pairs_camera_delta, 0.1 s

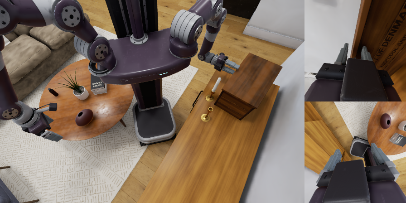R -434 123 657, 8 47 88, -65 -65 40, 94. L 517 -197 932, 75 54 -38, 9 49 87, 42. Camera 974, -9 -47 -88

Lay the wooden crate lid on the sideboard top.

R: position x=+0 y=+0 z=+0 | L: position x=+3 y=+2 z=-1
